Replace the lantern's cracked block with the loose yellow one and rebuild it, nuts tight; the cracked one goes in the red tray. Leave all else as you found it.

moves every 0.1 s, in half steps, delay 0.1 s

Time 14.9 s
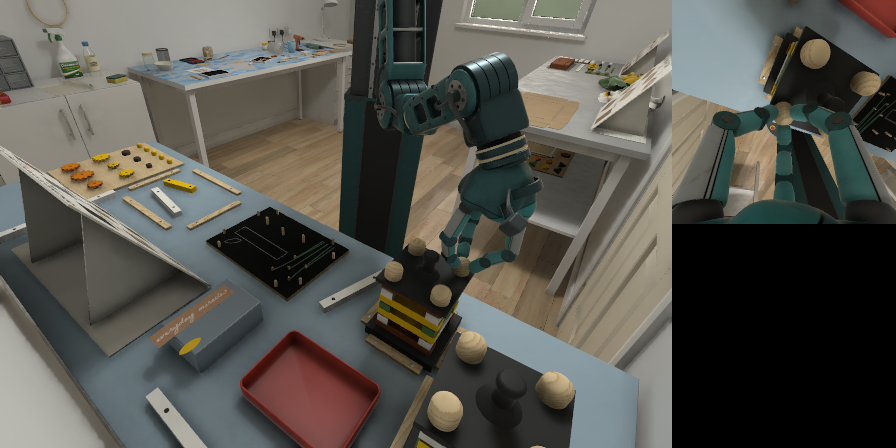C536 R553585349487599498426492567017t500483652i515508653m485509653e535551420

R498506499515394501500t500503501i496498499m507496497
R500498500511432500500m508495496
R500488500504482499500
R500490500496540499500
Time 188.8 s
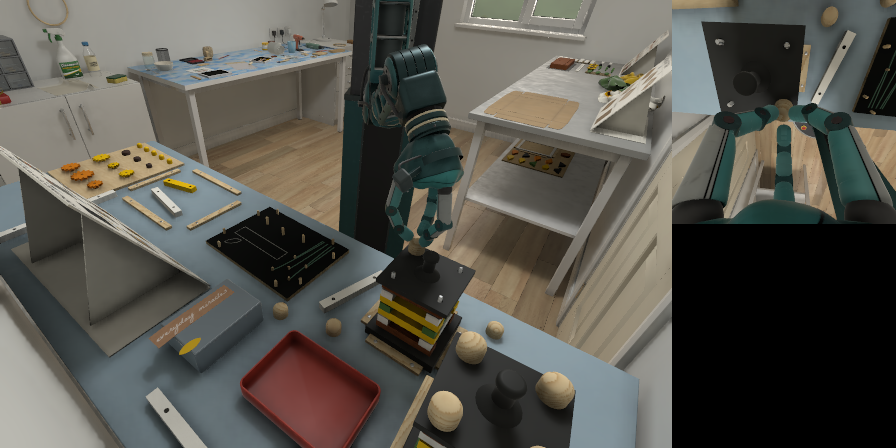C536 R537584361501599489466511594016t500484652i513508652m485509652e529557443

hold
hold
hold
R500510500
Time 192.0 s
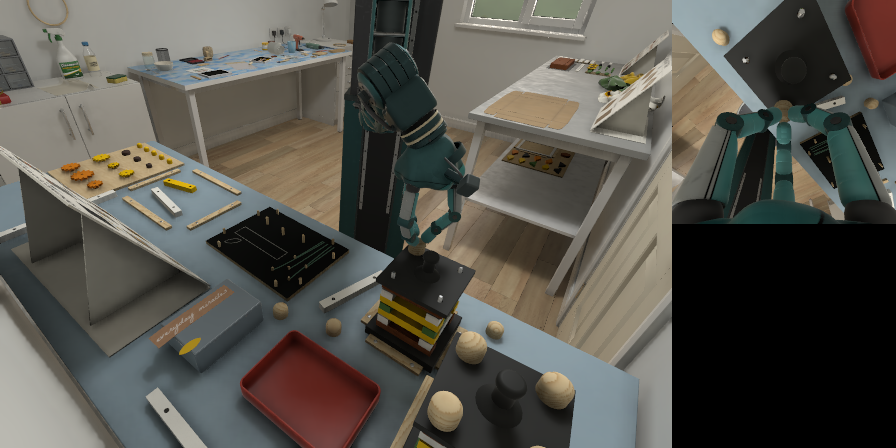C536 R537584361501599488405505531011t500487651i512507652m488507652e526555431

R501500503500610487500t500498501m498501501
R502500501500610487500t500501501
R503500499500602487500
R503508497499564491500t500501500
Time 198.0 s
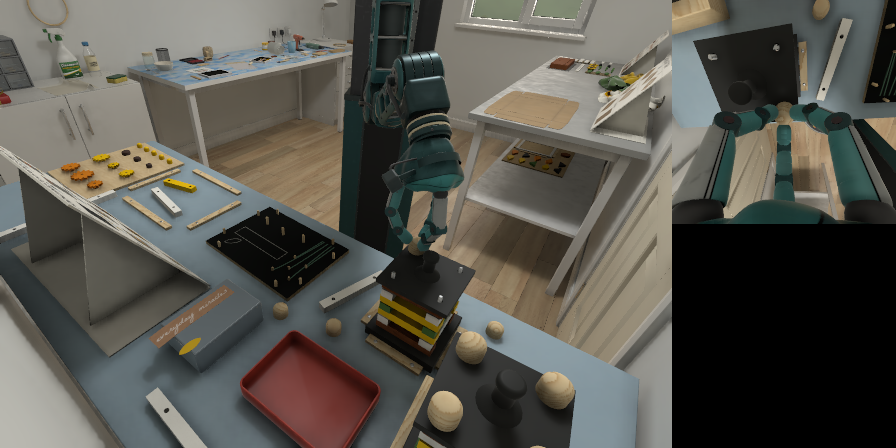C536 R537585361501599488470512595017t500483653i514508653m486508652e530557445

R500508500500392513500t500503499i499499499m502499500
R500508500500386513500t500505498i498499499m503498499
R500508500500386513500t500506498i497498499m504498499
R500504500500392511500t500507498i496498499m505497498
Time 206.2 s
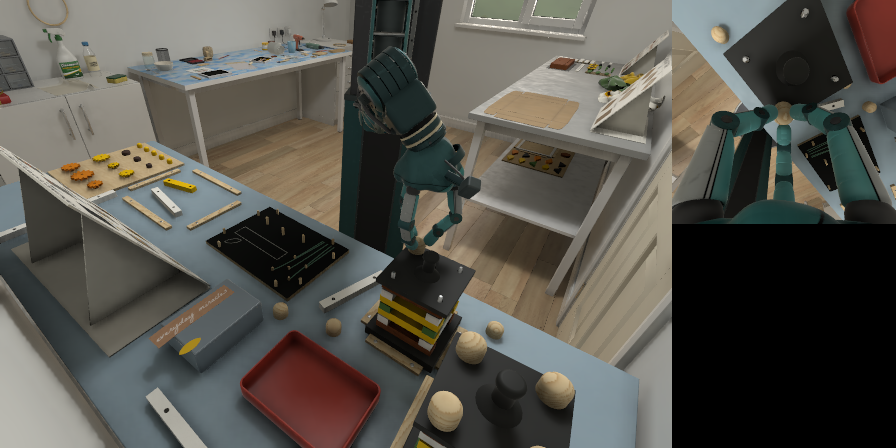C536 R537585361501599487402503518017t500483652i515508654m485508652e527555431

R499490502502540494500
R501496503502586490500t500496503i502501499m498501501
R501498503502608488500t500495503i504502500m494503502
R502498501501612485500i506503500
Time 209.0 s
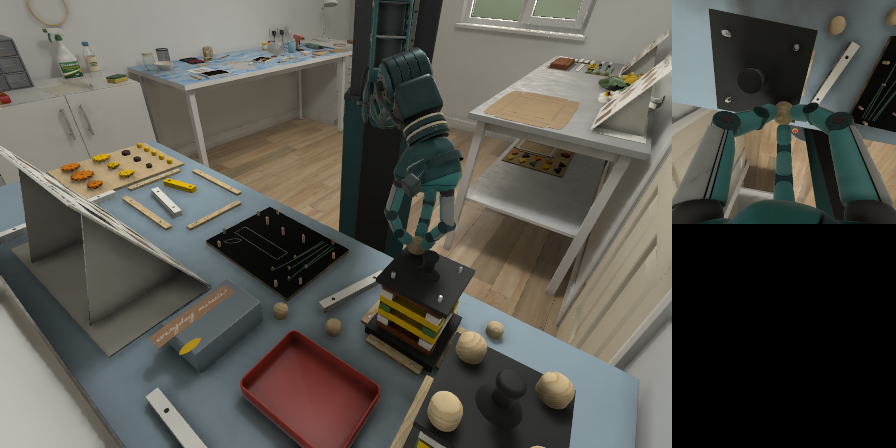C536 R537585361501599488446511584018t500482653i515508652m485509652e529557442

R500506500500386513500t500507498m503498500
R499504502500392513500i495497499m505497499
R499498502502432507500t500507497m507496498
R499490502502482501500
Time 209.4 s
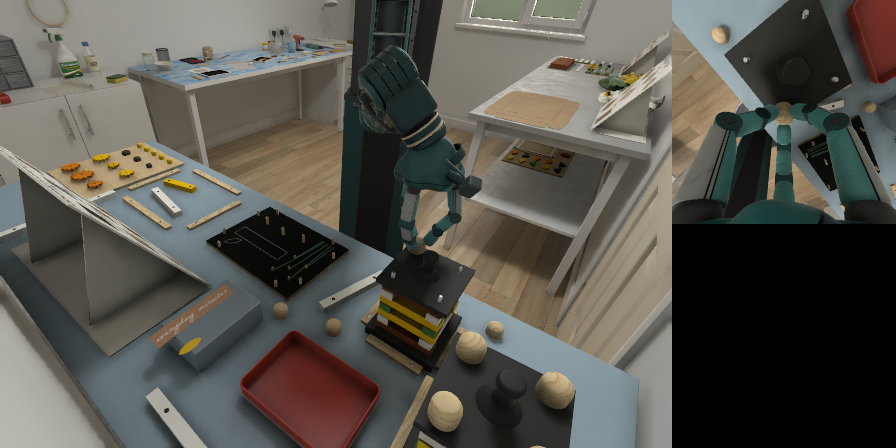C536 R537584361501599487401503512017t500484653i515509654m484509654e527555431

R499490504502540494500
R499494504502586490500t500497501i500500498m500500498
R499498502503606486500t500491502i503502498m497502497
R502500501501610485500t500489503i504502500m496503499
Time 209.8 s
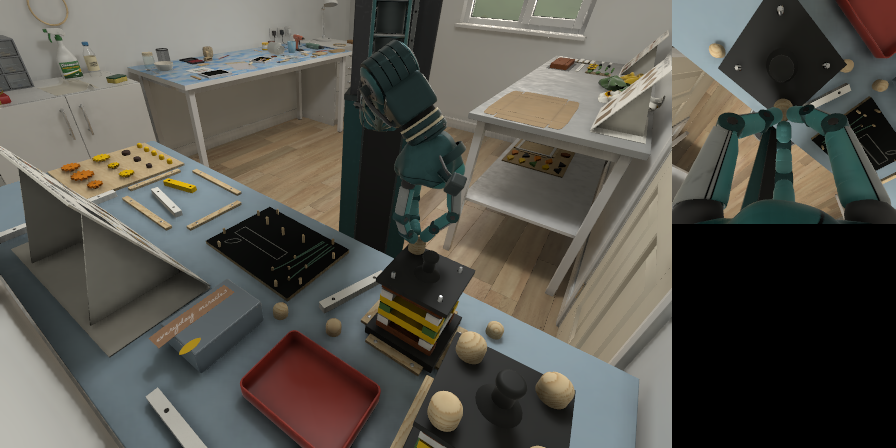C536 R537583361501599488413507549009t500487652i511507652m489506652e527555434

R503500499500610487500t500497501i502501501m498501501
R501500498500602489500t500502500
R501498498498564493500t500504499
hold
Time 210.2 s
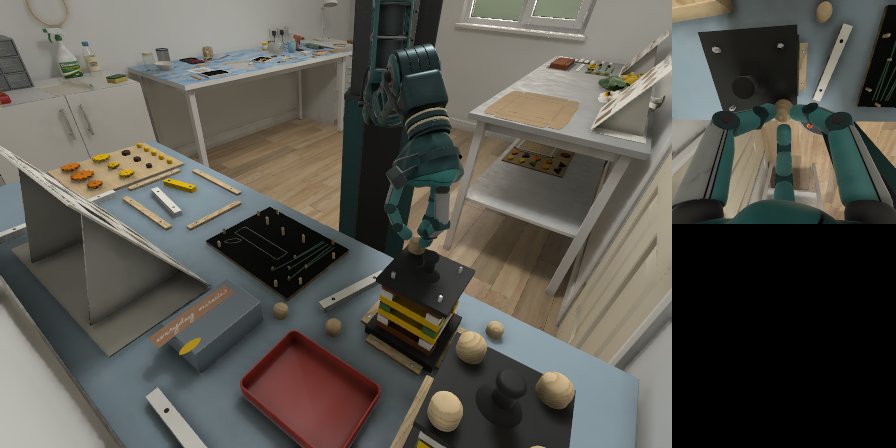C536 R537583361502599488472512595017t500482653i514508652m486508652e529557443

hold
R500502500500500500500
hold
hold
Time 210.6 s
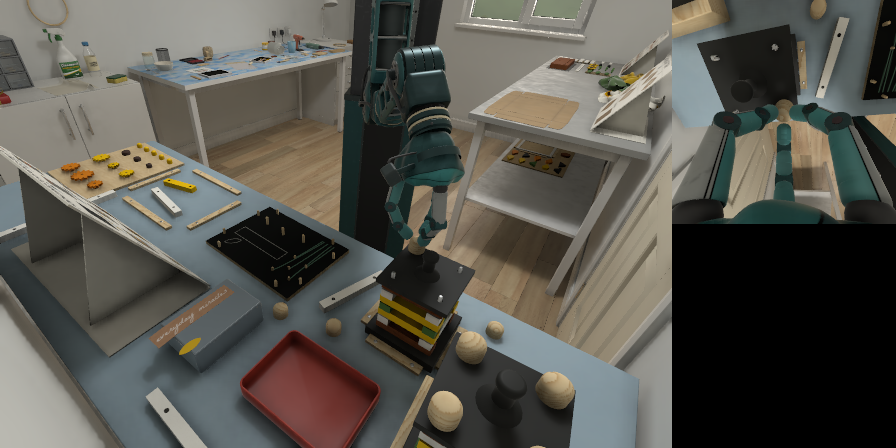C536 R537583361502599488476512596016t500484653i514508652m486508652e530557444

R500510500
R500518500499492502500
R500514500500458506500
R500508500501420509500t500501500
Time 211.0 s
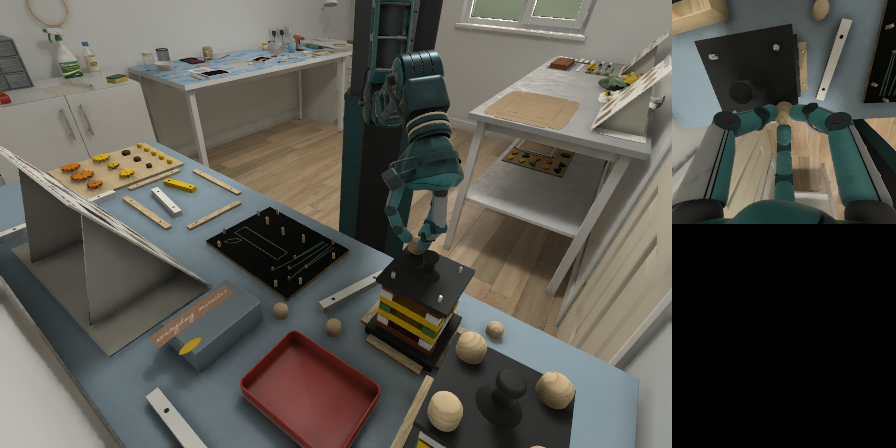C536 R537585361501599487470512595017t500483653i514508652m486508652e530557445

R500508500500400511500t500503499i499499500
R498508499500396513500t500505499i498499500m501499501
R500506500500396513500t500506498i497498500m502499501
R500504500500402511500t500507498i496498500m503498501
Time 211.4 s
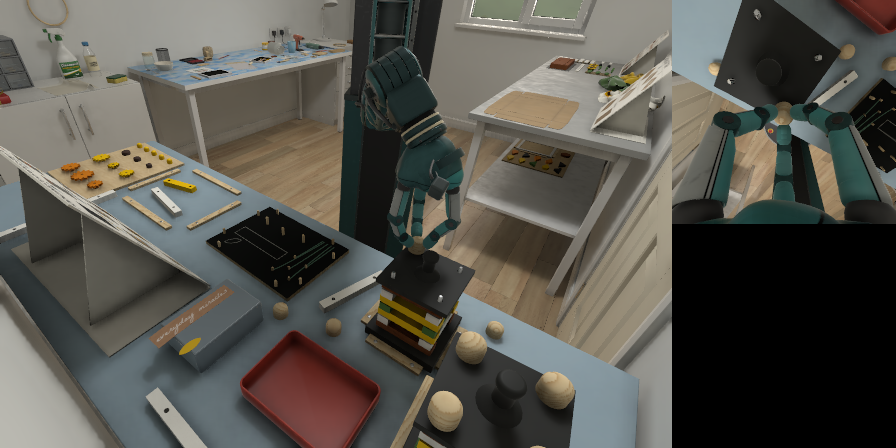C536 R537585361501599487415507551018t500483653i515509653m485509653e528556438

R499496502502438507500t500508497i495497498m505497499
R499488502502484501500
R499490502502538494500
R497496501502580490500t500495501i501501499m500500497
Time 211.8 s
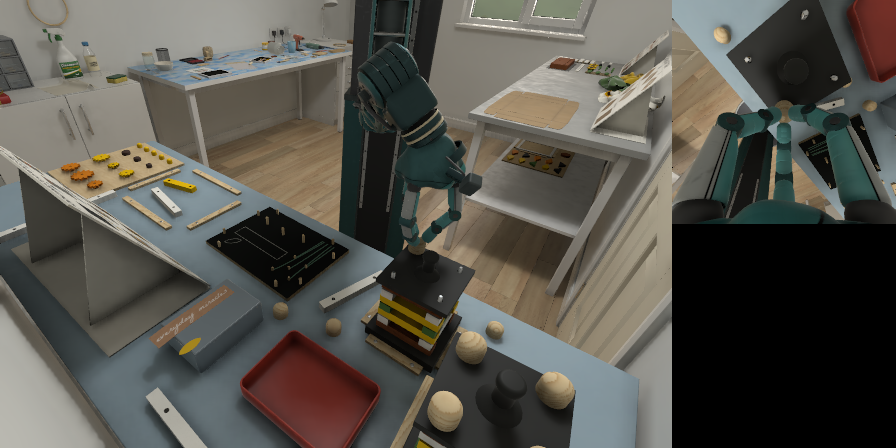C536 R537583361501599488403504523009t500489651i512507652m487507654e526555431

R499498502502598488500t500493502m497502497
R501500503502602488500t500493502i503502501
R502500501500602489500t500498501m498501501
R503502499500594489500
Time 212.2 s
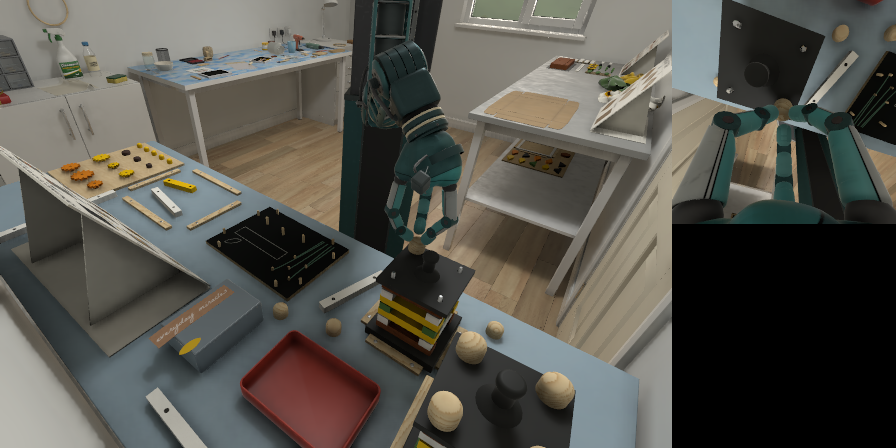C536 R537583361502599489443510582016t500483652i514508652m486508650e528557440

R501510498498560493500t500501500
R501516498498514499500
R500514500500460506500
R499508502500420511500m501499500
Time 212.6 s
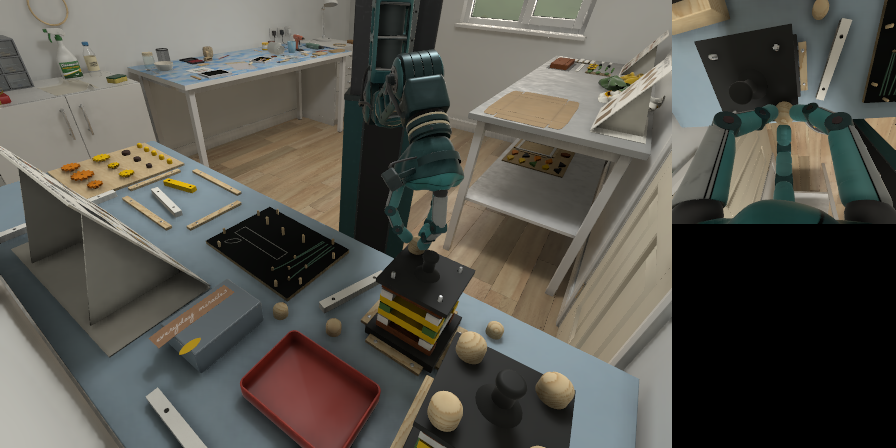C536 R537585361501599487471512595017t500483653i514508652m485508652e530557445

R500508500500400511500t500503499i499499500m502499501
R500508500500394511500t500504499i498499500m503498501
R500508500500394513500t500506498m504498501
R500506500500402511500i497498499m506497499
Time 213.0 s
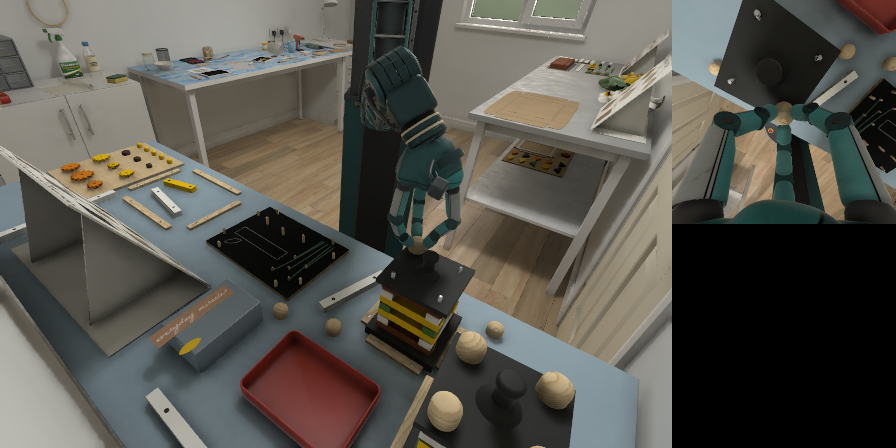C536 R537585361501599487415508551018t500483653i515509653m485509654e528556438

R499496502502438507500t500507497i496498499m507496497
R499488502502482501500
R499490502502536494500
R499496502502580490500t500496501i500500499m498501498
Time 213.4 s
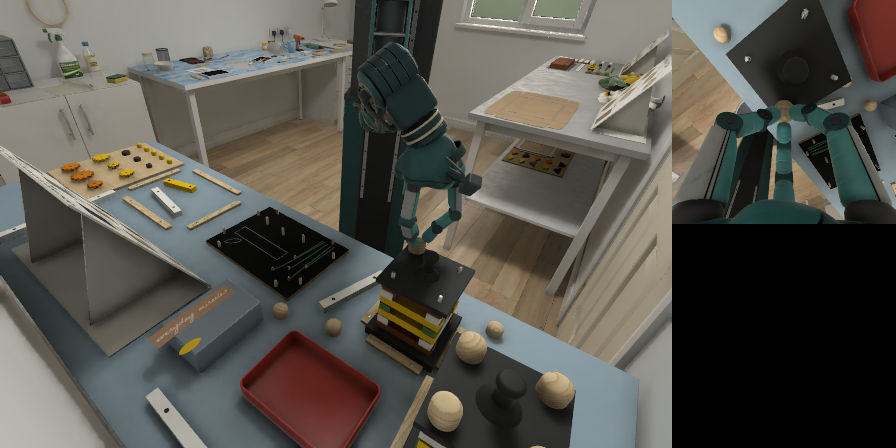C536 R537583361501599488403504523010t500489651i513507653m488507653e526555431

R499498502500598487500t500494502m495503498
R502498501500600487500t500495502i502501500m494503499
R502500501502602488500m498501501
R503502499502596490500
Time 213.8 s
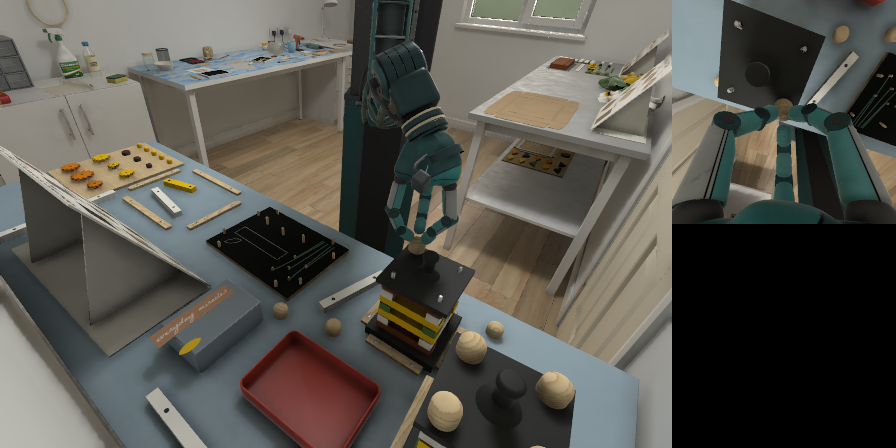C536 R537583361502599489443510582016t500484652i513508652m485509651e528557440

R501510498498560493500
R501516498498514499500
R500514500500460506500m501499500
R500508500500418511500t500501500i500500501
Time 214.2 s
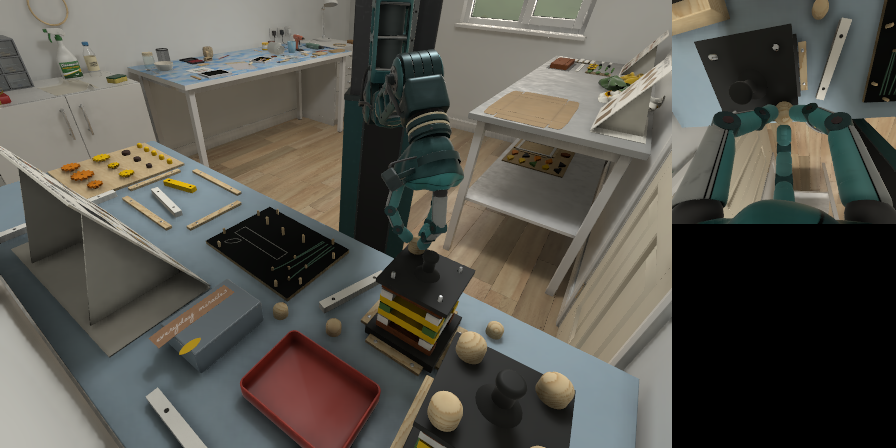C536 R537585361501599488471512595017t500483653i514508652m485509652e530557445

R500508500500400513500t500503500m502499501
R500508500500396513500t500504499m503498501
R500508500500394511500t500505499m504498501
R500506500500402511500t500506498i498499499m505497500
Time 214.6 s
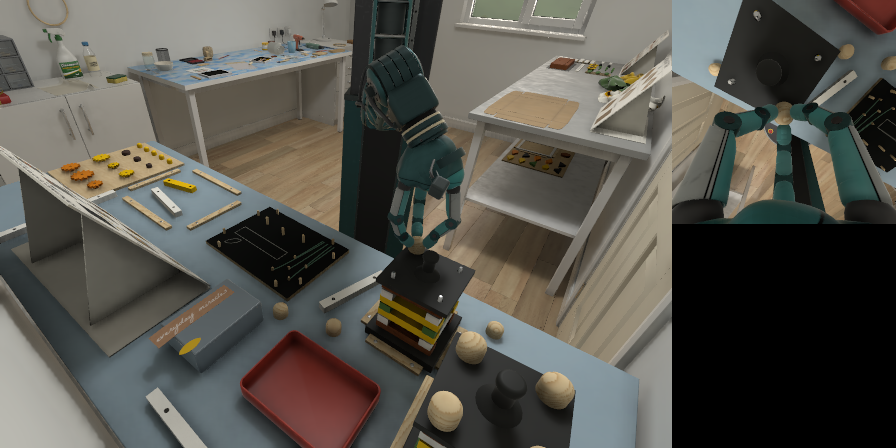C536 R537585361501599487415507552018t500483653i515509653m485509654e528556438

R499496502502438507500i496498498m507496498
R499490502502482501500
R497490501502536494500t500500499i499499499m502499497
R497494501502580490500t500497500m498501497
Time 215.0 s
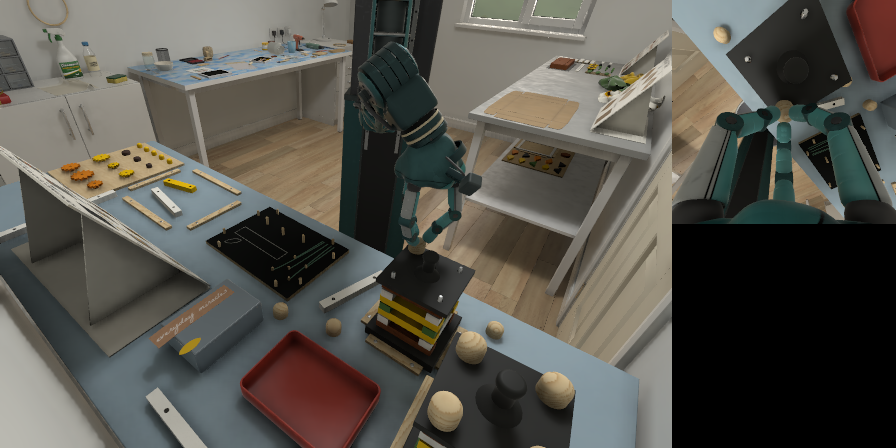C536 R537583361501599488402504519013t500486652i513508652m487507654e526555431

R499498502502598488500t500495501m494504498
R502500501500600487500t500498501m497502500
R502500501500602489500m500500501
R502502501500594489500t500501500
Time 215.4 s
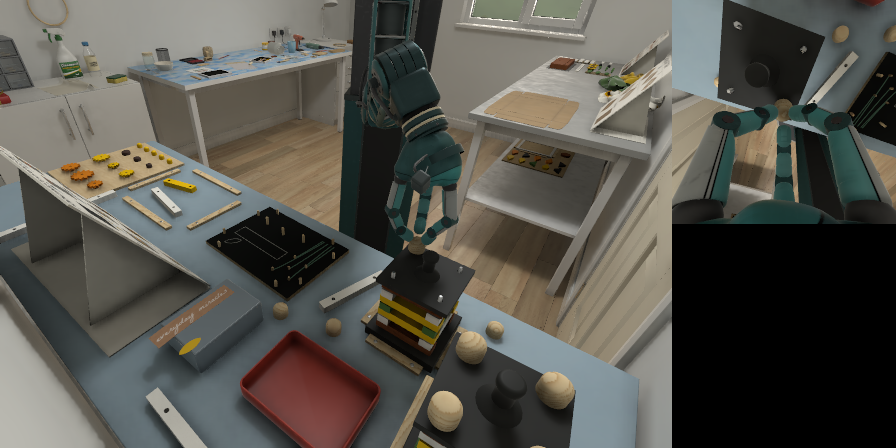C536 R537583361502599489443510582017t500483653i513508652m484509651e528557440

R503510499498558493500
R501518496499514497500
R500514500501462504500
R499508502500420511500m500500501
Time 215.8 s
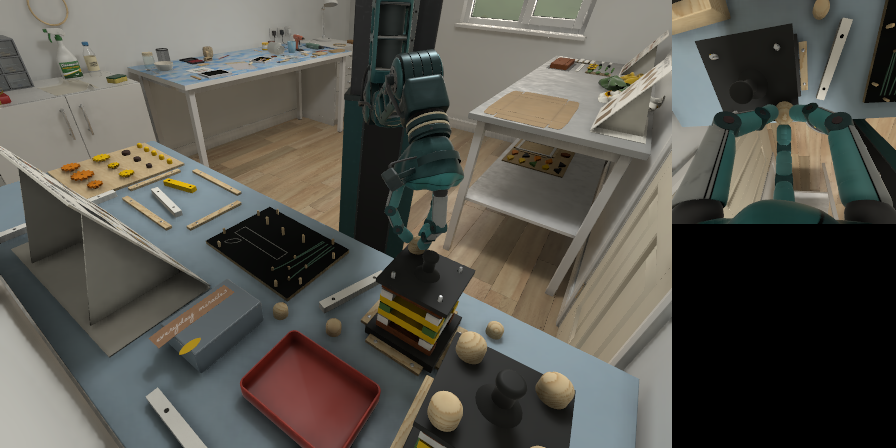C536 R537584361502599487474513596016t500484653i514508652m486508652e530557445

R500508500500400513500t500502499i499500501m501500501
R500508500500394513500t500504499
R500508500500394513500t500505498m502499501
R500506500500402511500t500506498i498499500m504498499
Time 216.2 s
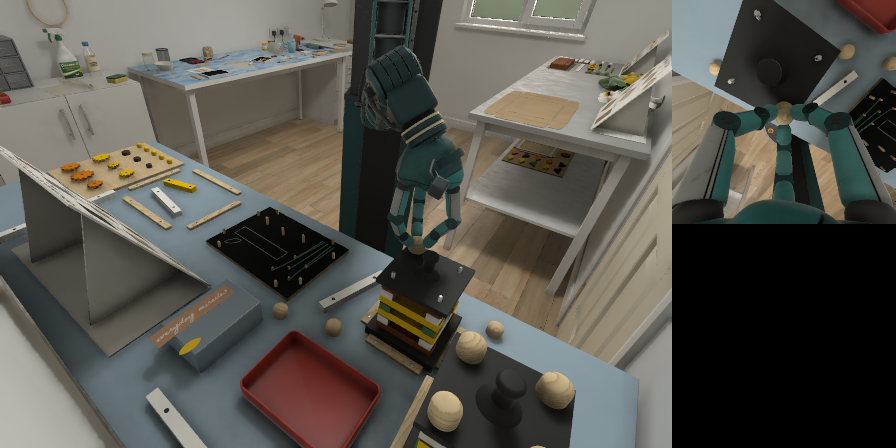C536 R537585361501599487415507551018t500483653i515508653m485509654e528556438

R499496502502438507500t500506498i497498499m506497498
R499488502502482501500
R499490502502536494500t500499500i498499498m502499498
R499496502502580490500t500495501i499499498m499500498
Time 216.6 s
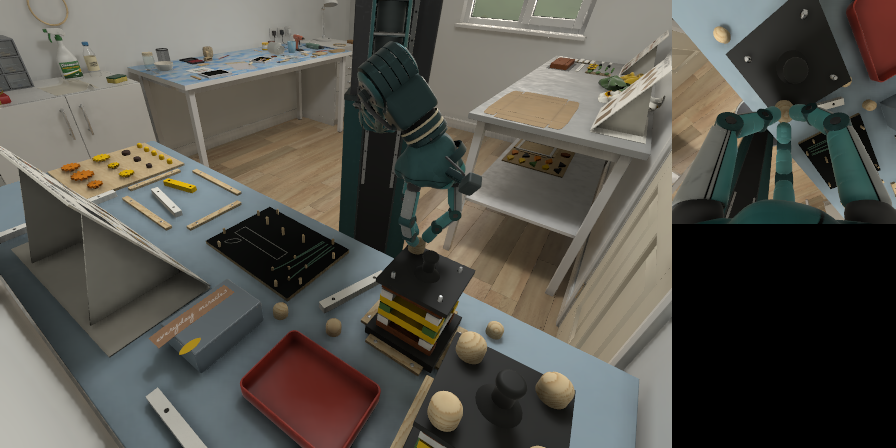C536 R537583361501599488403504523011t500488651i513508653m488507653e526555431

R501498503502598488500t500496501i501500499m498501499
R501498503500602487500i501501501m498501501
R500500500500602489500
R501500498500594489500
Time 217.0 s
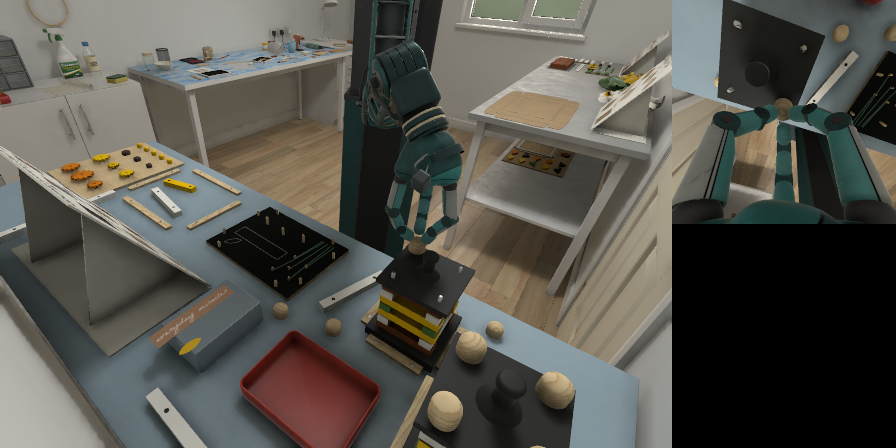C536 R537583361502599489444510582015t500484652i513508652m486508652e528557440

R503500499498558493500
R501500498499520497500
R500500500
hold
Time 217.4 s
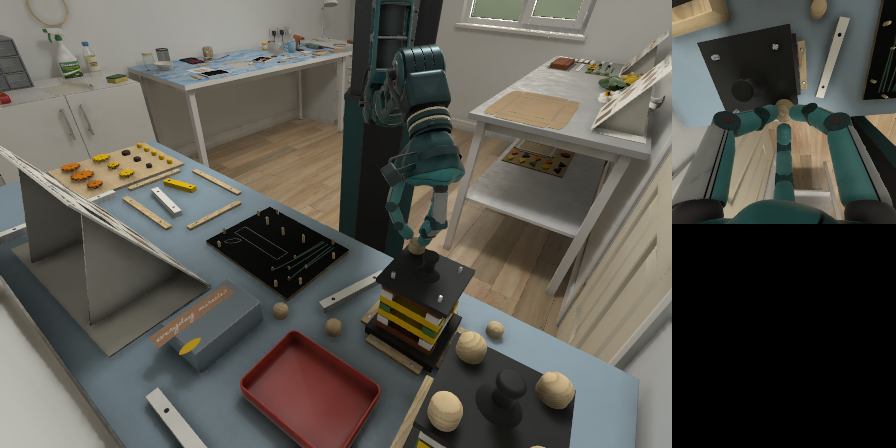C536 R537583361502599488476512596016t500484652i514508653m486508653e530557444

R500500500502496501500t500497500i503501500m498501500
R501498498509476503500t500492500i507504500m493504500
R500496494517458506500t500491500i509505500m492505500
R500504494518460504500t500493500
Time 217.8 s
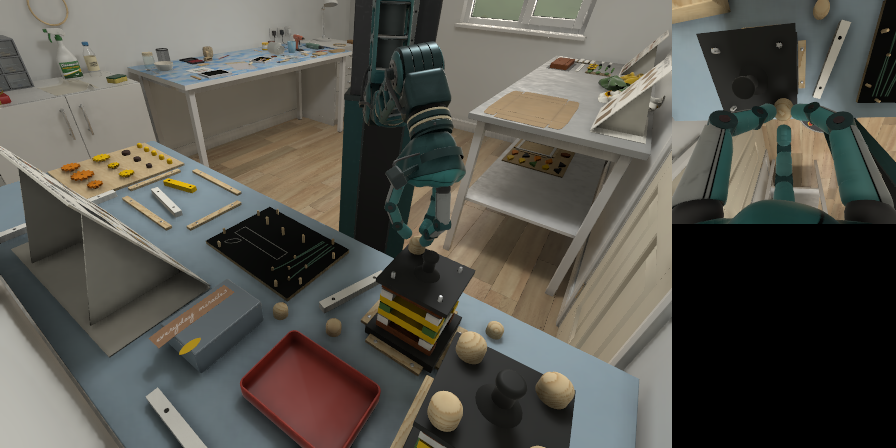C536 R537582361501600492465507593024t500479652i517510653m483510653e529557442

R501514496512472502500
R501520498506486500500
R500522500
R499514502
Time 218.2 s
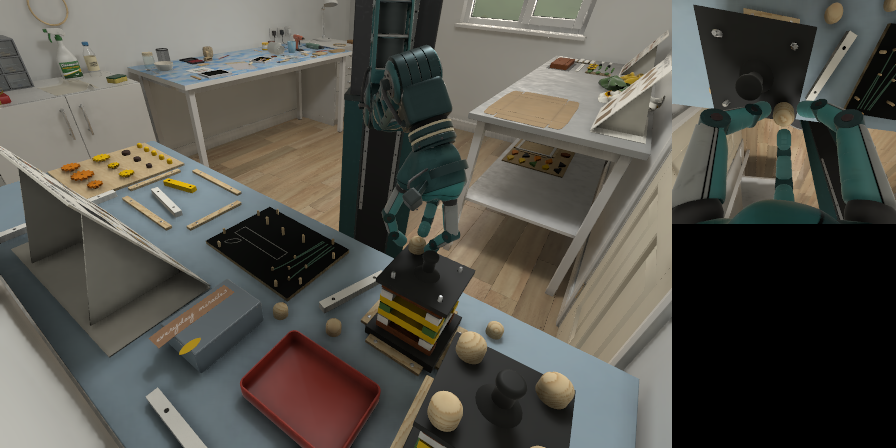C536 R537585360500600500449500586035t500474652i523513653m478513653e529556435

hold
hold
hold
Rt500505500i495497499m505497499
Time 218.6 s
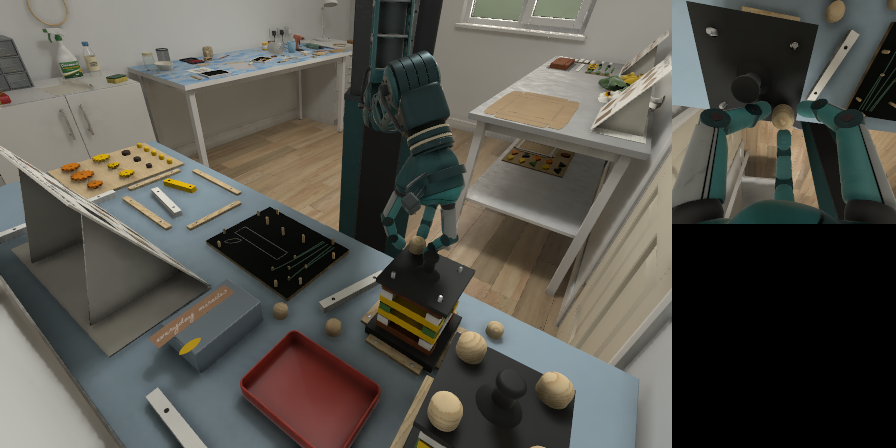C536 R537587360500600500449500586036t500474652i523513653m478513653e529556436

Rt500510500
Rt500507500i495497500m505497500
Rt500505500i496498500m504498500
Rt500499499i496498500m499500500
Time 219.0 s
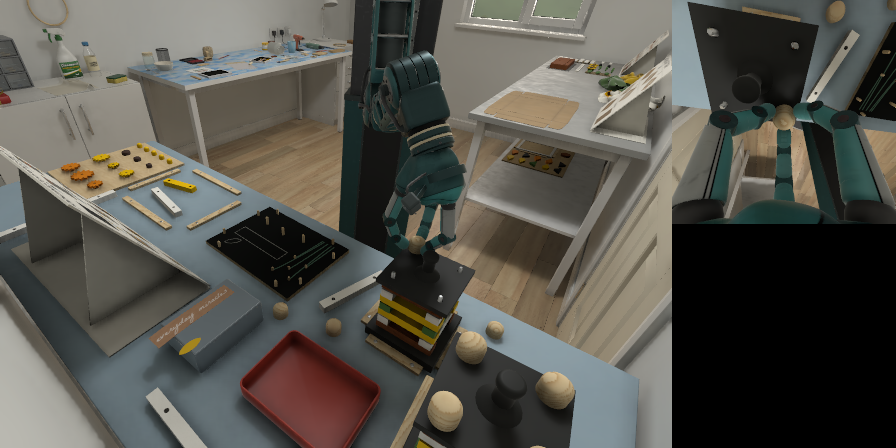C536 R537587360500600500449500586025t500480653i518511653m482510653e529556436

Rt500503499i498499499m502499499
Rt500507497i493496496m507496496
Rt500511496i490494495m512493495
R500500500500492500500t500509497i492495496m509495496
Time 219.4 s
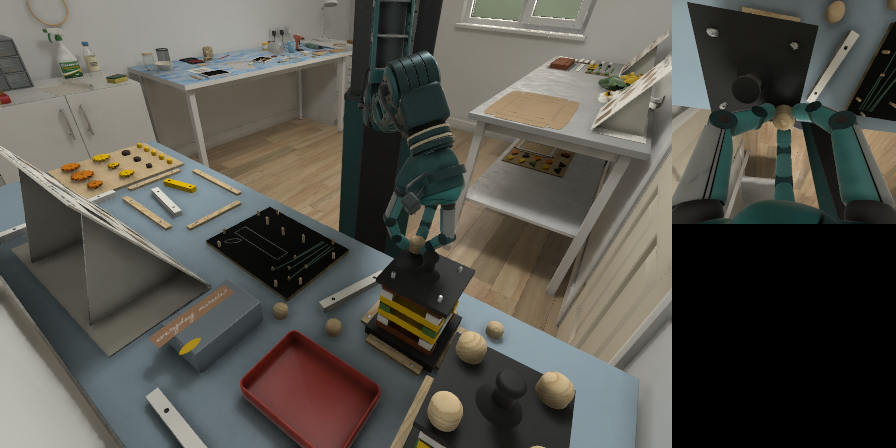C536 R537587360500600500449500586023t500480653i517510652m483510652e529556436

R500498500500476500500t500508497
R500496500500466500500m508495496
R500496500500464500500
R500496500500464500500
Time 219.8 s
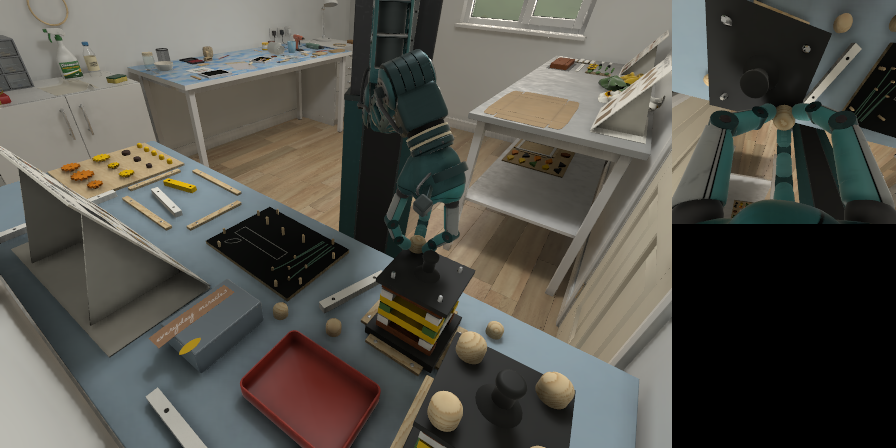C536 R537586360500600500434500575022t500481653i517510652m483510652e528555434

R500496500500464500500t500509496m509494496
R500494500500462500500i491495496
R500490500500462500500m509494495
R500490500500472500500m510494495
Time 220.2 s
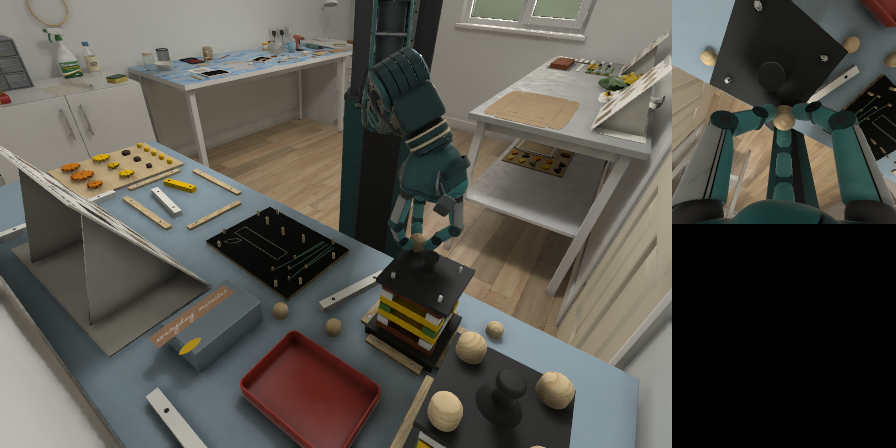C536 R537585360500600500416500554022t500481652i517510652m483510652e527555431

R498494499i491494495m510493495
Rt500509496i490494495m510493495
Rm510493495
Rt500510496m511493495
R500490506500498500500
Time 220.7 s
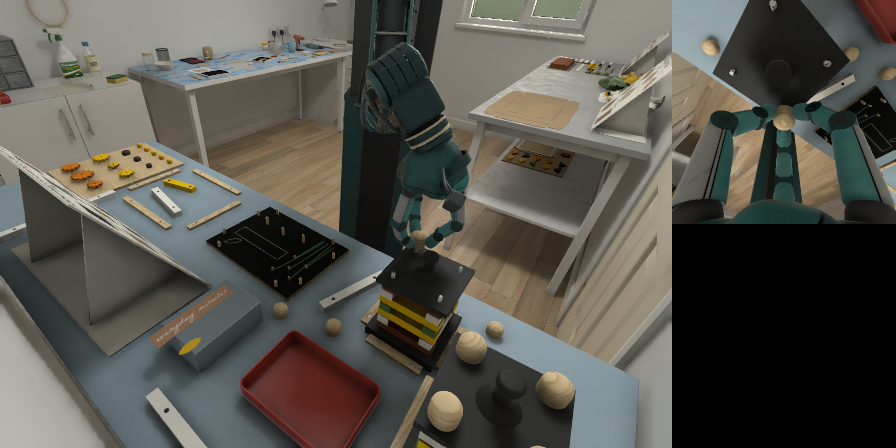C536 R537584360500600500411500546022t500481652i517510652m483510652e527554428

R496468518i489493495m511493495
R486476544500496500500m511492494
R474510578503492499500m512492494
R463544595503490499500
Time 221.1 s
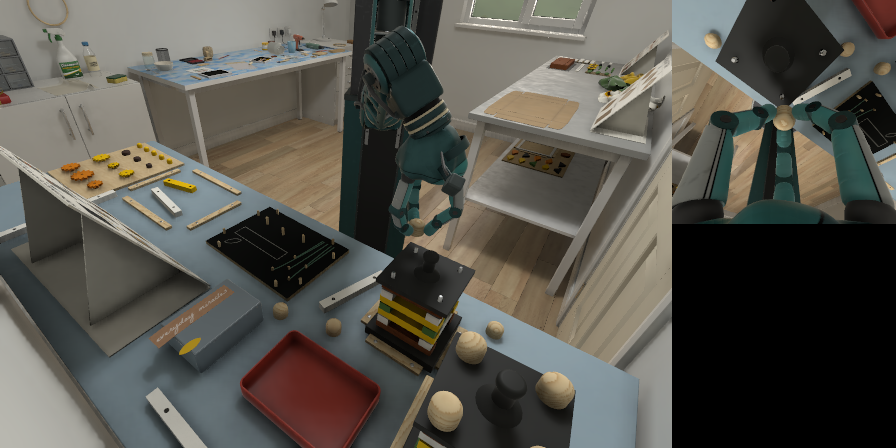C536 R536580365500600499410500544022t500481652i517510652m483510652e527554430

R458566591500490500500
R456580575500490500500
R454594558502490501500
R460596534501490503500
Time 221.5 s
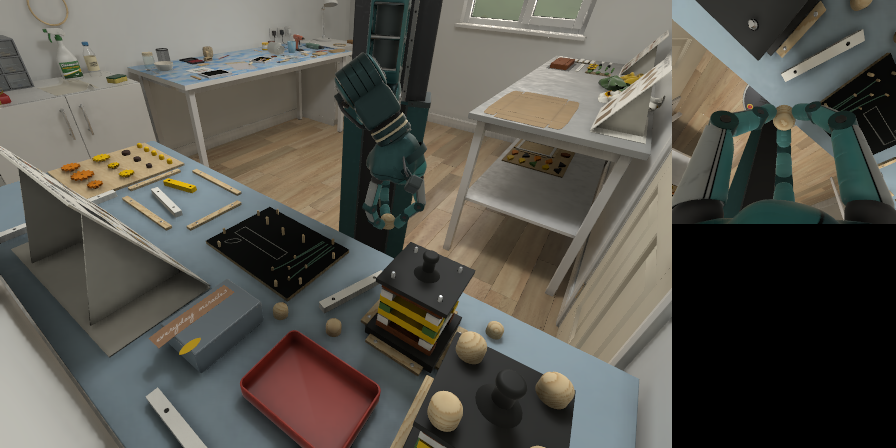C536 R527593384501600500407501538022t500481653i517510652m483510652e528558450

R470590512499492502500
R480574501499494502500
R492554499
R498540499
